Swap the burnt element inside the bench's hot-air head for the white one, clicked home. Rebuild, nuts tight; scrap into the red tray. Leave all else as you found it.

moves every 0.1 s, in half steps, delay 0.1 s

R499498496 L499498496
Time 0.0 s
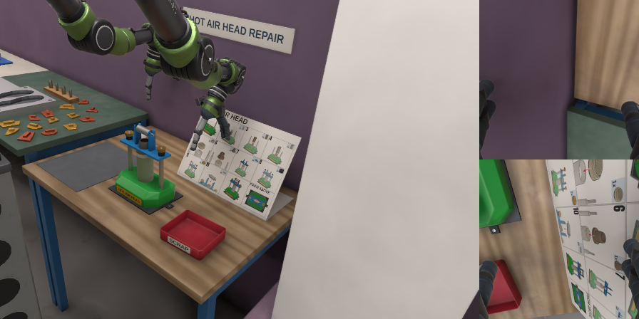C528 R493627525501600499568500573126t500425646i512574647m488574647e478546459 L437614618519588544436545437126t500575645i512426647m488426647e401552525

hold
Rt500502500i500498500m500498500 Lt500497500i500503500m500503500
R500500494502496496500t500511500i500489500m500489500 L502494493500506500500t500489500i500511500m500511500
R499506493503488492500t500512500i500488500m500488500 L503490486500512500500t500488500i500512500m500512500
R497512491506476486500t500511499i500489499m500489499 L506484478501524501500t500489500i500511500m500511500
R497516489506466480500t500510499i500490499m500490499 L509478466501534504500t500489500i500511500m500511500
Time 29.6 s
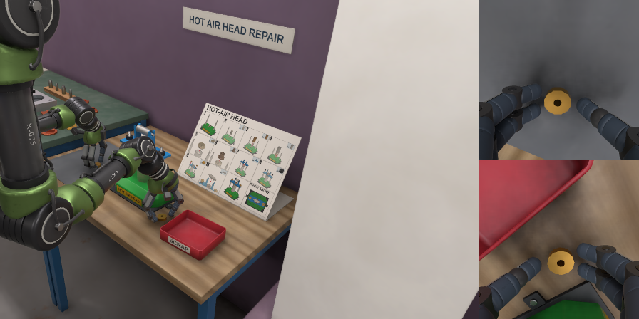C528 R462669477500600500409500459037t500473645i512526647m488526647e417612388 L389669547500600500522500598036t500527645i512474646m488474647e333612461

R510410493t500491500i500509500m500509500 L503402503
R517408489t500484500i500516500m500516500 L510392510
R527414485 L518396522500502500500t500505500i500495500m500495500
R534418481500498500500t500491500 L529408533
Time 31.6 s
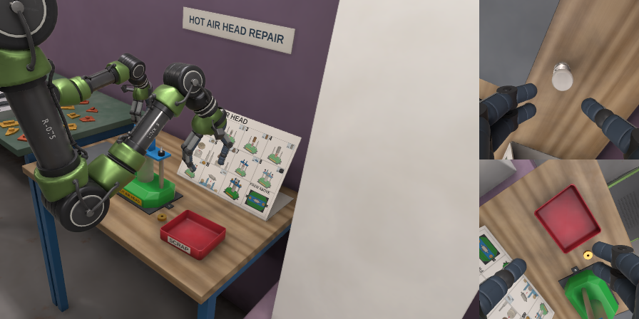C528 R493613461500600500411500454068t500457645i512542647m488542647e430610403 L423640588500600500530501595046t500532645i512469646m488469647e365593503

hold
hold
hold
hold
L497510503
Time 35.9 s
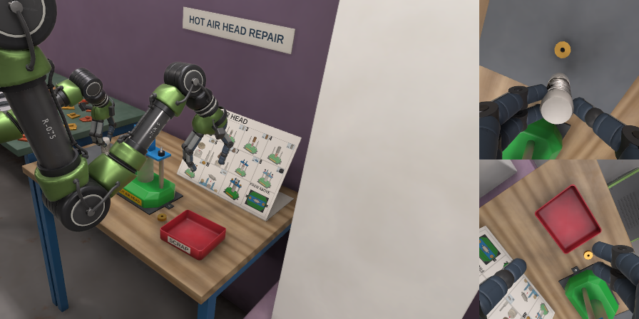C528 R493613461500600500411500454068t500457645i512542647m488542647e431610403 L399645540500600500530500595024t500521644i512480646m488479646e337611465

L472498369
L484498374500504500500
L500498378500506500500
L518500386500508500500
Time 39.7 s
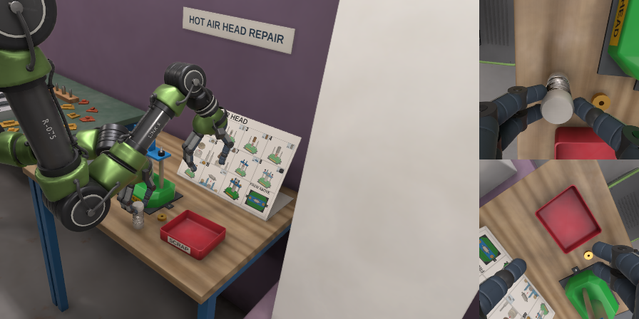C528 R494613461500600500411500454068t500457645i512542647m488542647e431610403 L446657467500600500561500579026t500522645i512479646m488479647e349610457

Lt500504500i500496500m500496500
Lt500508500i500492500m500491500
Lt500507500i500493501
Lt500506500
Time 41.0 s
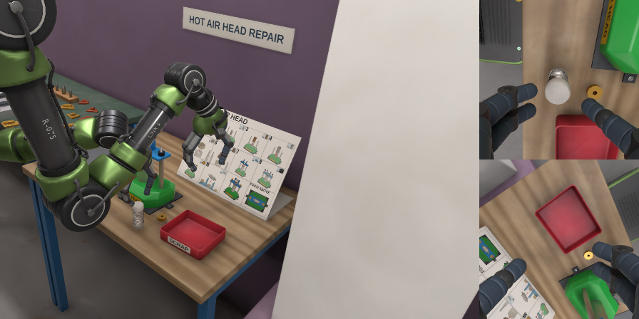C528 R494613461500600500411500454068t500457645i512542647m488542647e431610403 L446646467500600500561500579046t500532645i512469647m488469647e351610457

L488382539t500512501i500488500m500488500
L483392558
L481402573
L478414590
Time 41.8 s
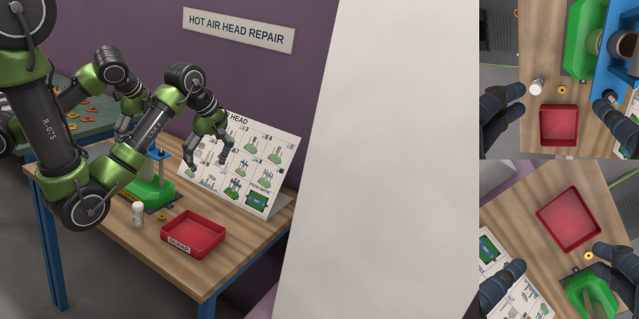C528 R494613461500600500411500454068t500457645i512542647m488542647e431610403 L441613489500600499561500579069t500544646i512458647m488457647e361607463

R474498516 L498470610
R458500529 L506504591
R445500538 L508538564
R438500545 L506570536
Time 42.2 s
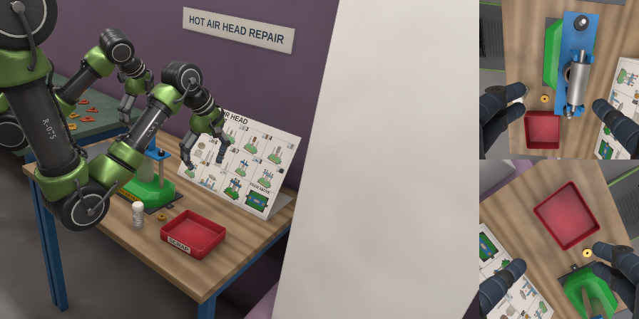C528 R491613463500600500411500454068t500457645i512542647m488542647e430610404 L440607508500600499561501579069t500544646i512458647m488457647e365605471

R434498547 L501592516
R434498547 L498594504
R435498548 L497580500
R438500545 L499564499
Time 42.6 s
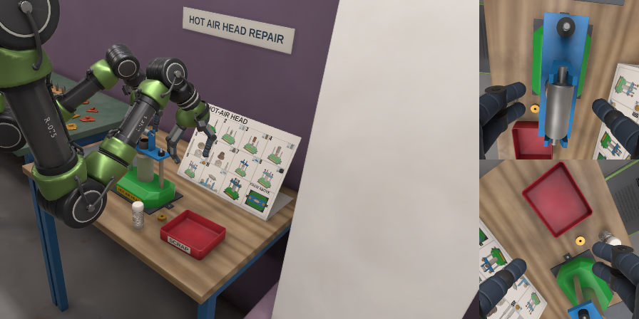C528 R482613470500600500411500454068t500457645i512542647m488542647e428610405 L441618512500600499561501579069t500544646i512458647m488457647e361606470

R447500540 L499550499
R461498529 L499536499
R477498516 L499520499
hold
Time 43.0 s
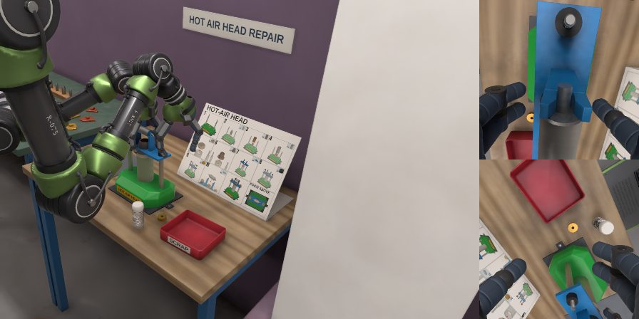C528 R472613477500600500411500454068t500457645i512542647m488542647e426610408 L441629513500600500561500579069t500544646i512458647m488457647e357608468

hold
hold
Lt500496500i500504500m500504500
Lt500489500i500512500m500512500
Lt500489500i500512500m500512500
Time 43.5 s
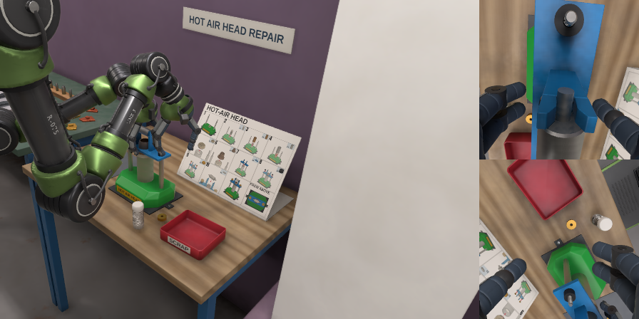C528 R470613479500600500411500454068t500457645i512542647m488542647e426610408 L441631513500600500561500579068t500543646i512458647m488458647e356608468

Lt500499500i500501500m500501500
Lt500491498i500507499m500507499
Lt500478493i500517496m500517496
Lt500465486i500528492m500528492
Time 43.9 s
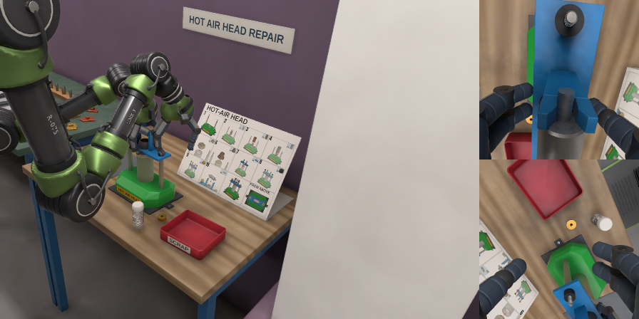C528 R470613479500600500411500454068t500457645i512542647m488542647e426610408 L441631512500600500561500579053t500536646i512465647m488465647e356608468

Lt500466486i500528491m500528492
L497496497t500469489i500527492m500527493
L497488497t500471490m500526493
L497478497
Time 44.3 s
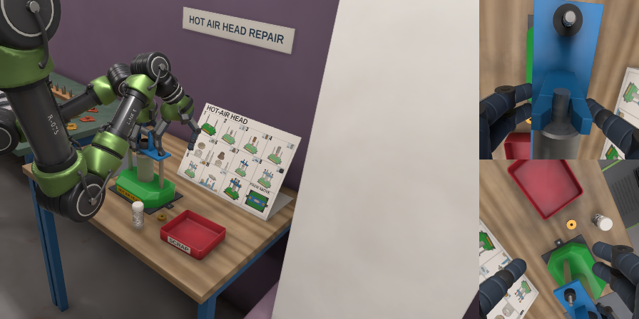C528 R471613479500600500411500454068t500457645i512542647m488542647e426610408 L441631513500600500561500579047t500531644i512467646m488467646e356608468

L499464499i500526493
L499450499
L499440499
L497430500
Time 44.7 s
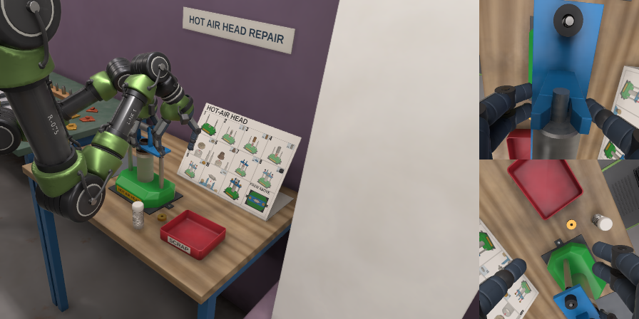C528 R471613479500600500411500454068t500457645i512542647m488542647e426610408 L441626512500600500561500579047t500531644i512467647m488467646e358608469

L490432504
R497498500 L480440511500498500500
R486500511 L458458526500494500500
R471502528 L435474540500488500500
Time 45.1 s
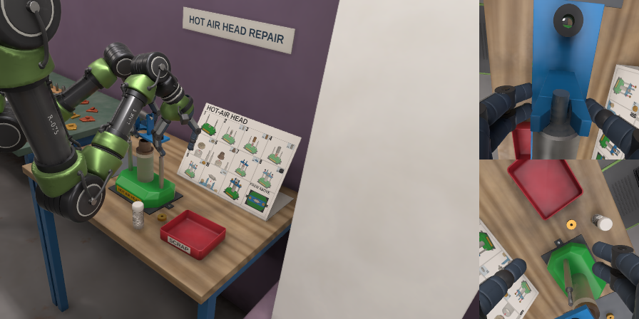C528 R471613479500600500411500454068t500457645i512542647m488542647e426610408 L439616514500600500561500580047t500531644i512467647m488467646e361606470

R449504554 L413486553500484500500
R433506575 L400492563500482500500
R420508590 L395496567500482500500
R414510596 L394498568501480501500
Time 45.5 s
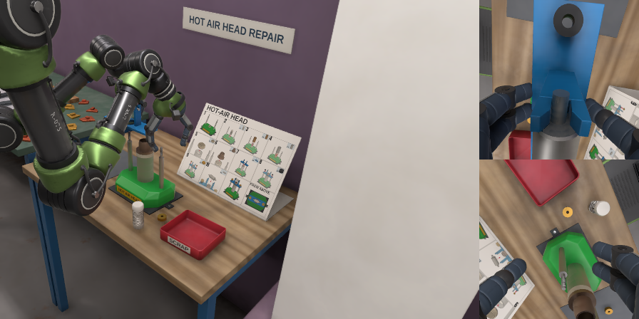C528 R463614488500600500411500454068t500457645i512542647m488542647e426609412 L426615523501600500553500585047t500531644i512467647m488467646e356608472

R414514596 L392498567501480501500
R417518590 L392498567501480501500
R429532579 L392498564500482500500
R441548565 L394498566500482500500
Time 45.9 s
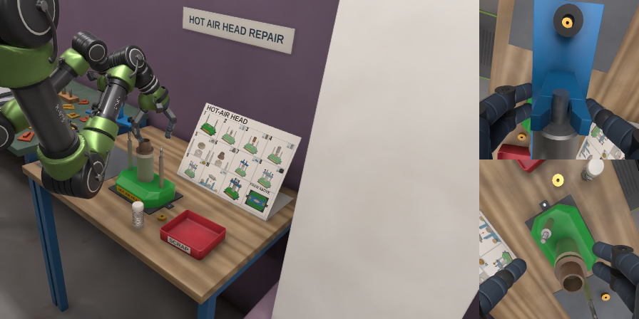C528 R449617504500600500411500454068t500457645i512542647m488542647e423606422 L408615534500600500544500590047t500531644i512467647m488467646e348609472

R457572544 L397496563501482501500t500472491
R471586528 L402496560501482501500
R486588514 L420496549501486501500
R493578504 L440496535501488501500
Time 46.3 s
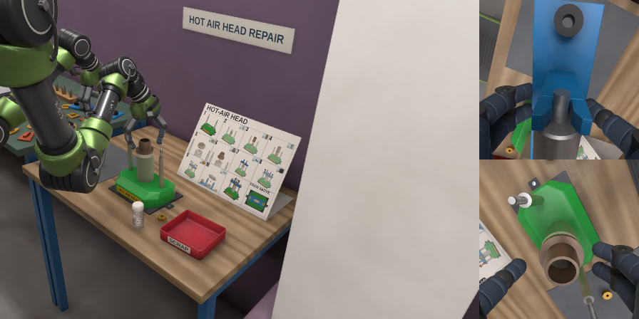C528 R442629512500600500411500454068t500457645i512542647m488542647e421605424 L392616545500600500534500594047t500532645i512467647m488467646e343610473

R499562499 L464496520
R500546497
R502528496
L500494497
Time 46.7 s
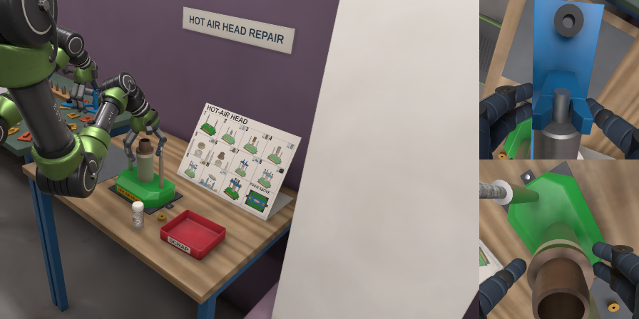C528 R441639513500600500411500454068t500457645i512542647m488542647e420606421 L385616549500600500530500595047t500532645i512468647m488467646e341610473

R500504497
hold
hold
hold
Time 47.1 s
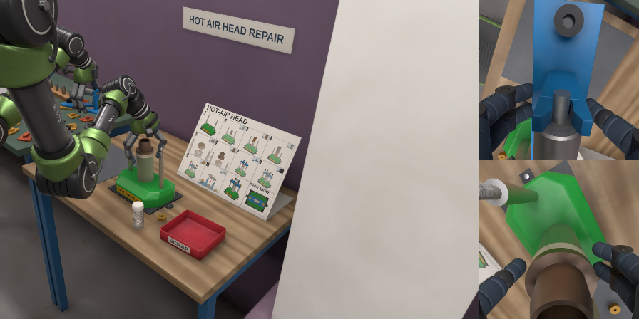C528 R441640513500600500411500454068t500457645i512542647m488542647e420607421 L385616549500600500530500595047t500532645i512468647m488467646e341610473

hold
hold
R502498496 L503492494
Lt500473492i500525493m500525493
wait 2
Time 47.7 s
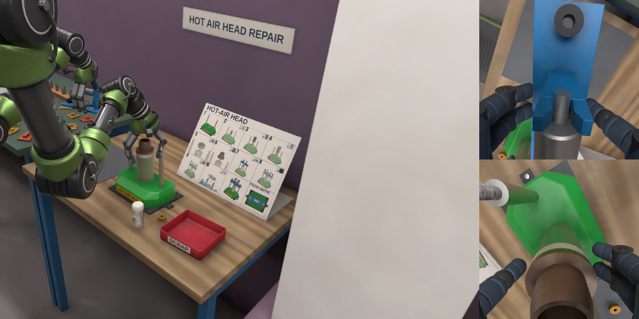C528 R442640513500600500411500454068t500457645i512542647m488542647e420607421 L386616549500600500530500595047t500532645i512468647m488468646e342610473

hold
Rt500509500i500492500m500492500 Li500524493m500523493
Rt500512500i500488500m500488500
Rt500512500i500488500m500488500
Rt500502500i500498500m500498500
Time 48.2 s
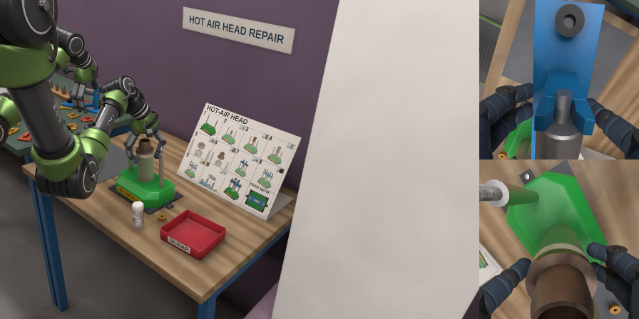C528 R442640513500600500411500454056t500463645i512537647m488536647e420607421 L386616549500600500530500595047t500532645i512468647m488468646e342610473

Rt500506499i500496499m500495499
Rt500513497i500491498m500490498
Rt500516495i500488497m500487497
Rt500515496
R500490497t500516496i500487497m500486497
R500478497
R500456497
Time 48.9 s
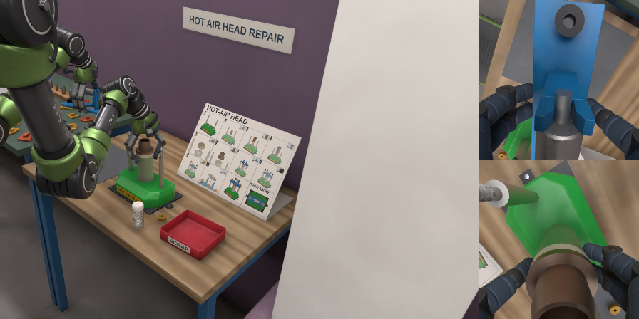C528 R442640513500600500411500454046t500469645i512532646m488532646e420607421 L386616549500600500530500595047t500532645i512468647m488468646e342610473

R500432497
R500408497
R500392497
R496386496
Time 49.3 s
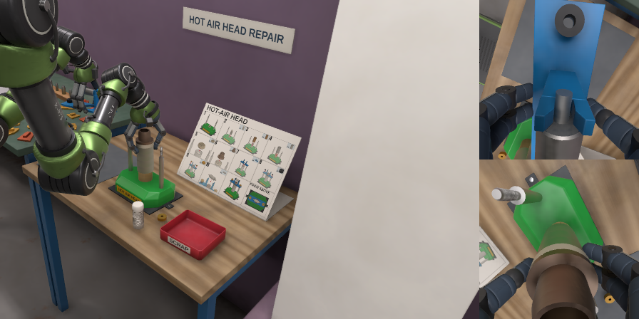C528 R442629513500600500411500454046t500469645i512532646m488532646e420606423 L386616549500600500530500595047t500532645i512468647m488468646e342610473

R493388493500498500500
R479410484500494500500
R462438472500490500500
R439476456500486500500
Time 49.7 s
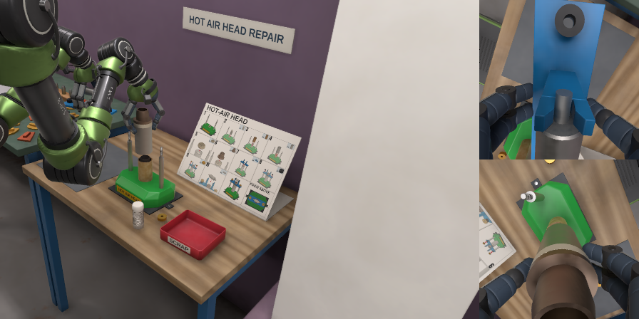C528 R440613512500600501412501453046t500469645i512532646m488532646e420603429 L386616549500600500530500595047t500532645i512468647m488468646e342610473

R418508440500482500500
R404534431499480501500
R403548430499478501500
R412562437499480501500
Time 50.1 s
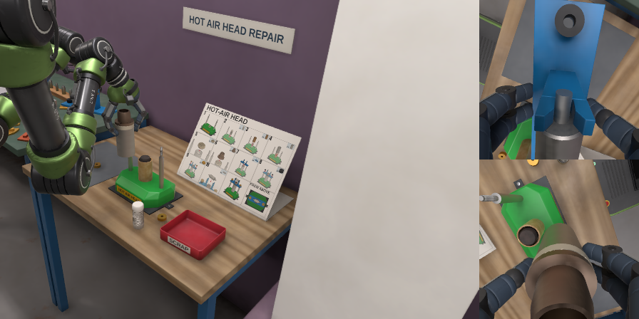C528 R427615503500600500417500444046t500469645i512532646m488532646e417606422 L386616549500600500530500595047t500532645i512468647m488468646e342610473

R426576446500484500500
R443592458500488500500
R460606469500492500500
R476612481
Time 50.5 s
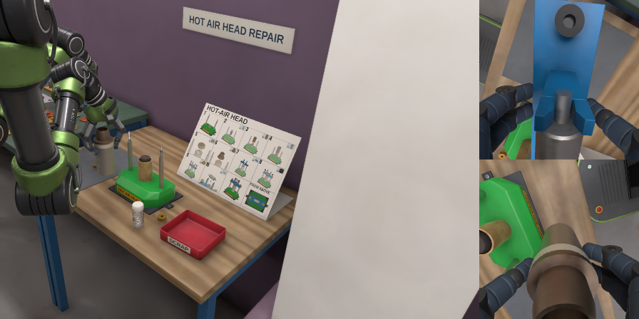C528 R415626495501600500422501437046t500469645i512532646m488532646e415610408 L386616549500600500530500595047t500532645i512468647m488468646e342610474

R489612488
R496598493501498501500
R499578496
R500556497
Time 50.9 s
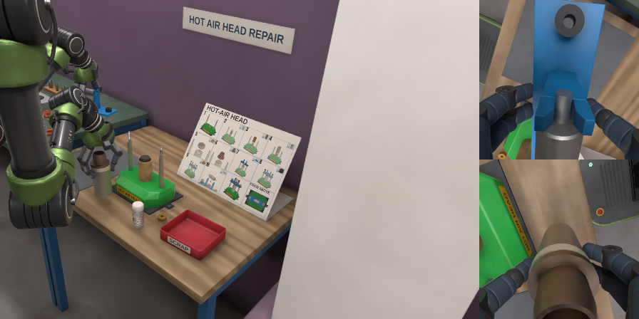C528 R412647493501600500424500435046t500469645i512532646m488532646e416611400 L386616549500600500530500595047t500532645i512468647m488468646e342610474

R500542497
R499528496
R499514496
hold
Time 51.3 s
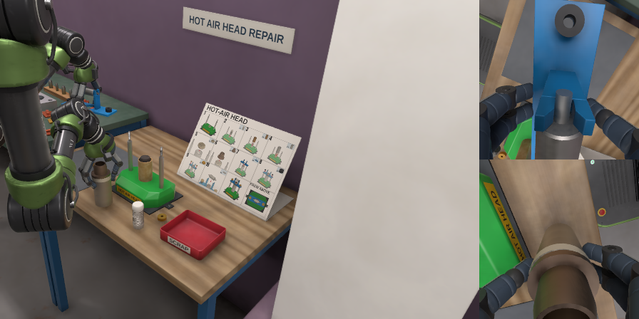C528 R412654493500600500424500435046t500469645i512532646m488532646e416612398 L386616549500600500530500595047t500532645i512468647m488468646e342610474

R500498497
hold
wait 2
R500498497t500512498i500490499m500489498
Rt500504500i500497500m500496500
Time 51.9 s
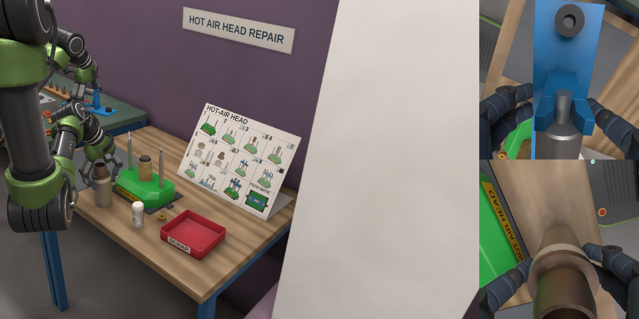C528 R412655493500600500424500435046t500469645i512532646m488532646e416612398 L386616549500600500530500595047t500532645i512468647m488468646e342610474

Rt500499500i500501500m500501500
Rt500498500i500502500m500502500
Rt500497500i500503500m500503500
Ri500503500m500503500
hold
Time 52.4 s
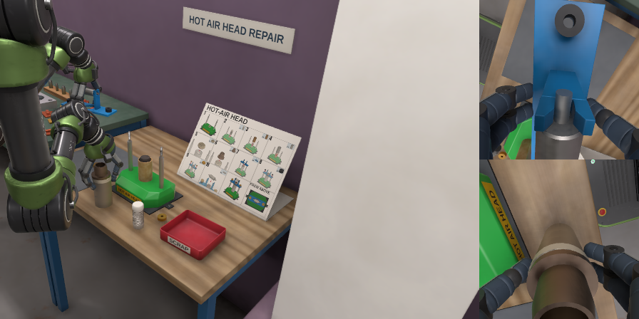C528 R412655493500600500424500435053t500465645i512535647m488535647e416612398 L386616549500600500530500595047t500532645i512468647m488468646e342610474

Rt500498500
Rt500498500i500501500
Rt500498500i500501500
R500496497t500495500i500504500m500503500
R500484497t500493500i500506500m500506500 Lt500474492
R500466497
R499438499
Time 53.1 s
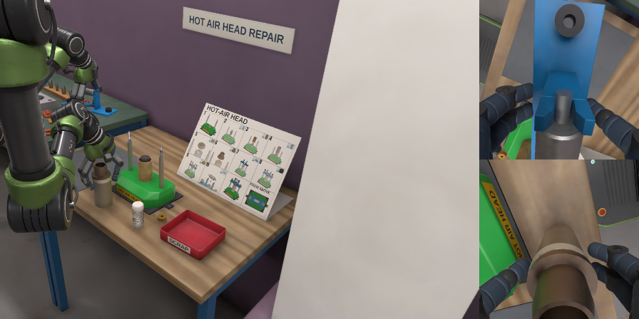C528 R412654493500600500424500435062t500460645i512539647m488539647e416612398 L386616549500600500530500595047t500532645i512468647m488468646e342610474

R499414499i500502500
R501394499
R506386500t500504500i500497500m500496500
R520392509500504500500t500505500i500496500
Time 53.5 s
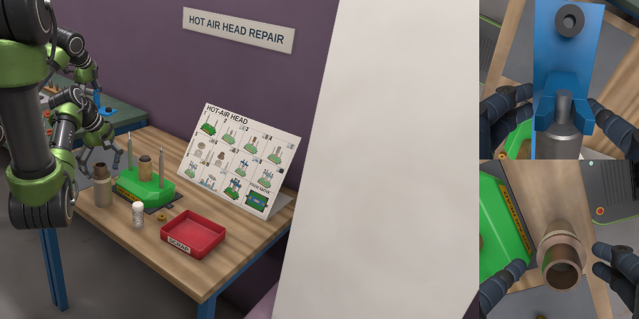C528 R412642493500600501424500435068t500457645i512542646m488542647e416611400 L386616549500600500530500595047t500532645i512468647m488468646e342610474

R535408519500508500500t500503500i500497500m500497500
R557436537500514500500t500505500i500496500m500496500
R578460550499518499500t500500501i500499500m500499500
R593480560499522499500t500499500
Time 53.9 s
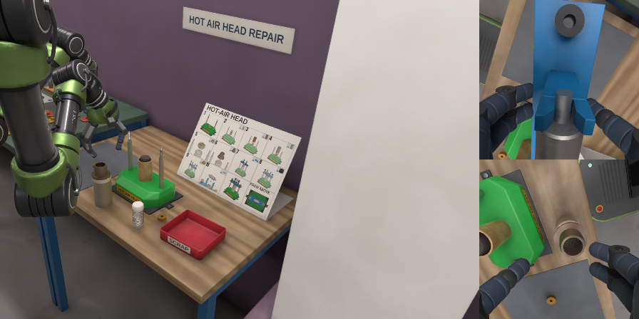C528 R417626496500600501421500438060t500461645i512538647m488538647e415610409 L386616549500600500530500595047t500532645i512468647m488468646e342610474

R603492565500522500500t500498500m500501500
R598508562500522500500
R587526553500518500500
R561554535501514499500
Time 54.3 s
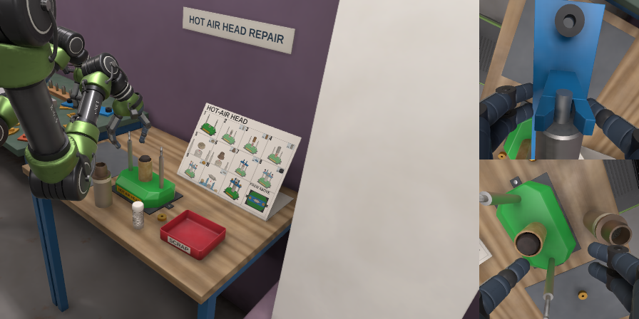C528 R431624506500600500415500447060t500461645i512538647m488538647e418607420 L386616549500600500530500595047t500532645i512468647m488468646e342610474

R539576521501508499500
R518584507
R507576502501502499500
R501562499
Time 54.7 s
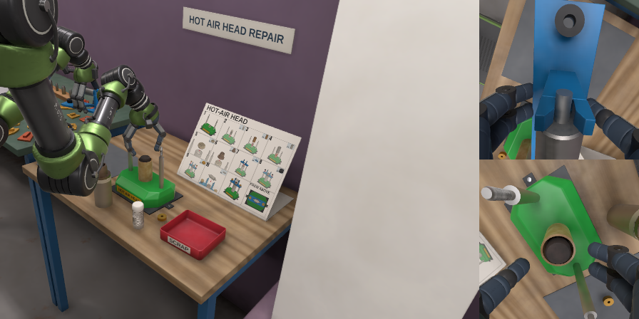C528 R441635512500600499411500454060t500460645i512538647m488538647e420606422 L386616549500600500530500595047t500532645i512468647m488468646e342610473

R500546497
R500528497
hold
hold
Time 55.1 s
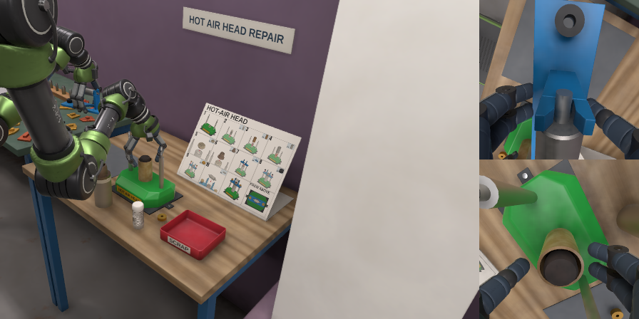C528 R442644513500600500411500454060t500460645i512538647m488538647e420607420 L386616549500600500530500595047t500532645i512468647m488468646e342610473

hold
hold
Rt500508500i500492500m500492500
Rt500512500i500488500m500488500
Rt500512500i500488500m500488500
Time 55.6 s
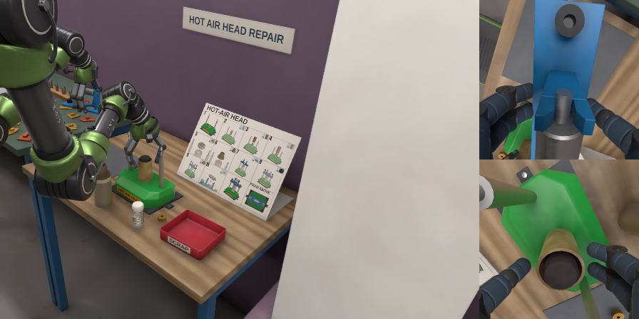C528 R442645513500600500411500454054t500464645i512535647m488535647e420607420 L386616549500600500530500595047t500532645i512468647m488468646e342610473

Rt500502500i500498500m500498500
Rt500505499i500497499m500497499
Rt500508498i500495499m500494499
R500492497t500509498i500494499
R500478497t500508498i500493499m500492499
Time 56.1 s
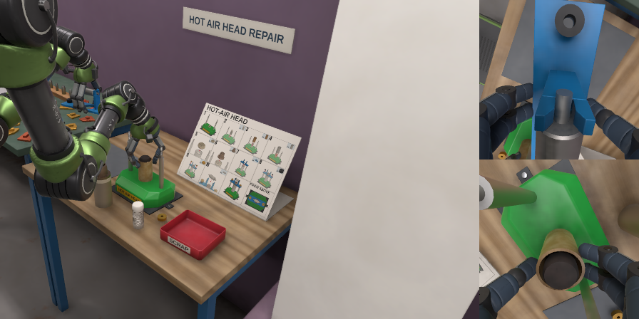C528 R442645513500600500411500454040t500471645i512528646m488529647e420607420 L386616549500600500530500595047t500532645i512468647m488468646e342610473

R500458497t500508498i500492498m500492498
R500436497
R500414497
R500396497
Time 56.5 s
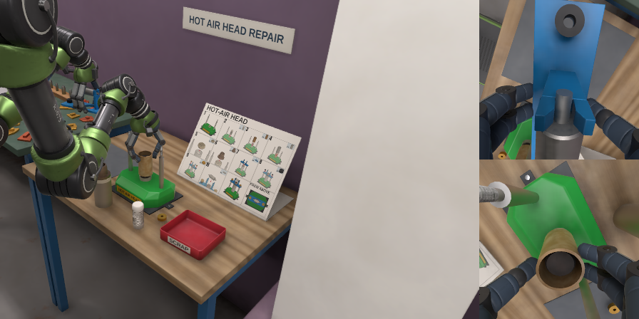C528 R442638512500600500411500454039t500472645i512527646m488528647e420607421 L386616549500600500530500595047t500532645i512468647m488468646e342610473

R499390496
R497392491
R492412477500496500500
R484442454500492500500
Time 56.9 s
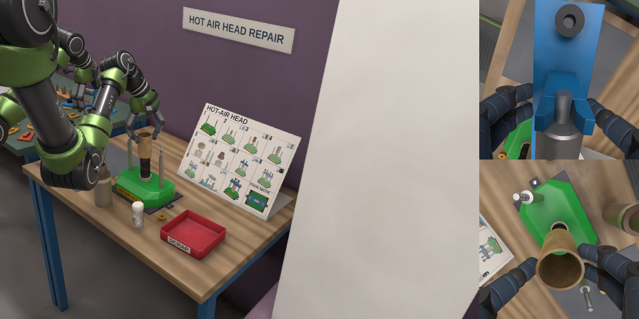C528 R441620512500600500411500454039t500471645i512527646m488528647e420605426 L386616549500600500530500595047t500532645i512468647m488468646e342610473

R475478427500486500500
R468512400499480501500
R464536387499478501500 L500494494i500524492m500524492
R463552383500478500500
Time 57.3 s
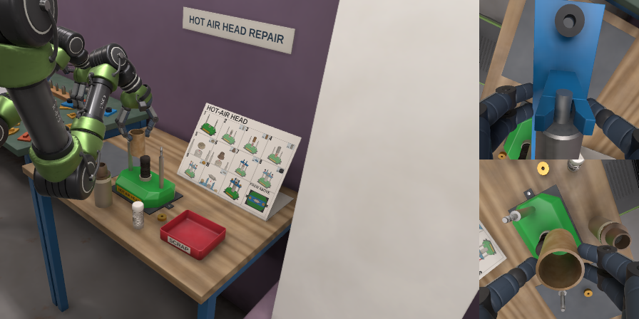C528 R437617501500600500415500447039t500471645i512527646m488528647e419607420 L386616549500600500530500595047t500532645i512468647m488468646e342610473

R464564396500480500500
R469578410500484500500
R477592433499488501500 Lt500472492
R484608452499492501500
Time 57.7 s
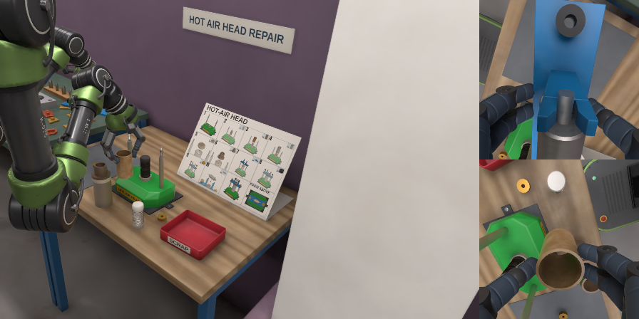C528 R432628484501600500422501438039t500471645i512527646m488528647e418612398 L386616549500600500530500595047t500533645i512468646m488468646e342610473

R491616470
R495616483
R497602491
R499580496
